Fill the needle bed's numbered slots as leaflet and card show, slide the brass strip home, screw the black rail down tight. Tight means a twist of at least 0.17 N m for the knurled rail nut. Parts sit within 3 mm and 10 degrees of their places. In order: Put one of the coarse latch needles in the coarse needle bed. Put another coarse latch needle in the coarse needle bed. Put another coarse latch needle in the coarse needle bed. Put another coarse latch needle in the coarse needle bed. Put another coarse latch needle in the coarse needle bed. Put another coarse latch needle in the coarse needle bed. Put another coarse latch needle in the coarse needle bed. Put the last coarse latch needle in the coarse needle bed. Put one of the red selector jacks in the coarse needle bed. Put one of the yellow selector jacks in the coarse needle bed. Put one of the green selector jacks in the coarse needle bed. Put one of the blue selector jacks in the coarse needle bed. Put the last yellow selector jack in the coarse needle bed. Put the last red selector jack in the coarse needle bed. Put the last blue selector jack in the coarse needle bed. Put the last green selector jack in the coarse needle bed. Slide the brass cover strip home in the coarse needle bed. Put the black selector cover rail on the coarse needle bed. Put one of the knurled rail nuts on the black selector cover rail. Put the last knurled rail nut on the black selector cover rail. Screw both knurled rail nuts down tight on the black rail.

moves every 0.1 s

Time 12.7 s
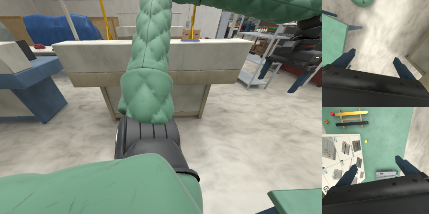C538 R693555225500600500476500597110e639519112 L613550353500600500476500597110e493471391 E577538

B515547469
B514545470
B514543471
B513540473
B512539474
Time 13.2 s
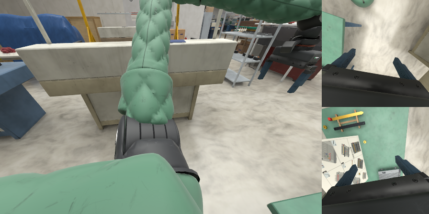C538 R693555225500600500476500597110e639519112 L613550353500600500476500597110e493471391 E577538

B511536475
B511535476
B510532478
B510530480
B509528482
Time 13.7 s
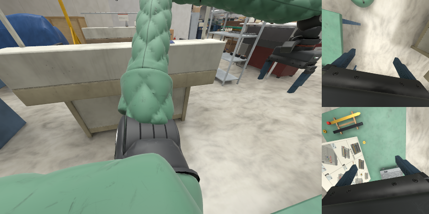C538 R693555226500600500476500597110e639519112 L613550353500600500476500597110e494471392 E577538

B508526483
B507523484
B506520486
B505518488
B504515490
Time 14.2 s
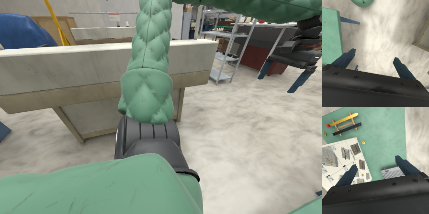C538 R693555225500600500476500597110e638519112 L613550353500600500476500597110e494471393 E577538

B504513491
B503510493
B503508495
B502506497
hold
